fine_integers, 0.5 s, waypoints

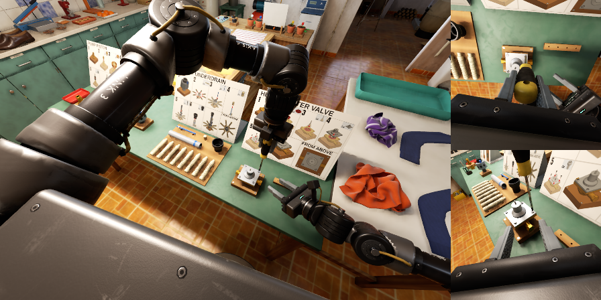R 449 -64 132, 55 72 -43, 79 -61 0, 46. L 531 8 236, 0 -1 -100, -33 -95 1, 33. Base. Camera 122 24 705, 58 20 -79, 32 -95 0
44896,-6449,13205,-20795,-10165,-13184,4643,53119,834,23585,30918,-5194,24,3271,0,0,0

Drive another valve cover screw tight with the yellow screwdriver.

44884,-6460,13206,-20792,-10165,-13187,4643,52895,1073,23601,28481,13208,67,22,-1,-1,-2
